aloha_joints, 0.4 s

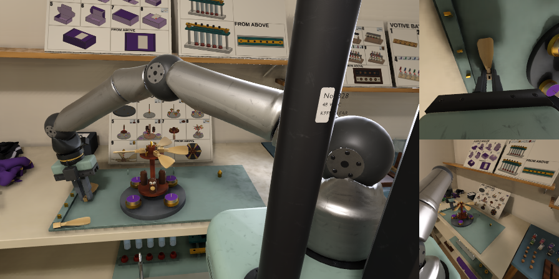R joints -47 73 20 51 -26 68 71, 432 533 828, -2 -17 -98, -8 -98 17, 11. Torso joints 580. Camera -304 291 1295, 92 -17 -36, -16 -99 4
[-0.816, 1.280, 0.356, 0.894, -0.462, 1.189, 1.244, 0.10, 0.580]

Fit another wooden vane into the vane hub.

[-0.814, 1.245, 0.359, 0.909, -0.455, 1.209, 1.242, 0.07, 0.580]
